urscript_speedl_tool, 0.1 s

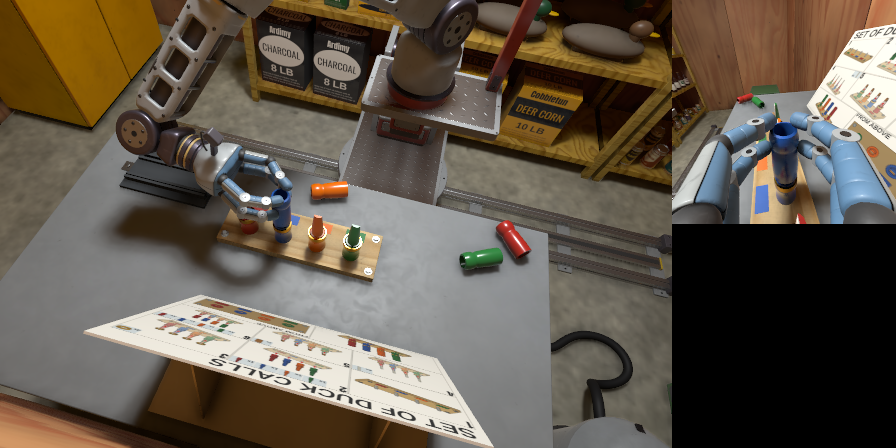R -63 576 409, 90 18 -39, -40 0 -92, 14, tips 18 -16 147, 18 15 147, -18 23 147, -18 -23 147. Camera 1583, 5 85 53, 100 -6 0

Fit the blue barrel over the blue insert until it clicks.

speedl(in_tool([-0.016, 0.000, 0.003, 0.00, 0.00, 0.00]), a=5)
rq_move(242)
set_thumb([0.000, 0.000, 0.000])
set_index([0.000, 0.000, 0.000])
set_middle([0.000, 0.000, 0.000])
set_ring([0.000, 0.000, 0.000])
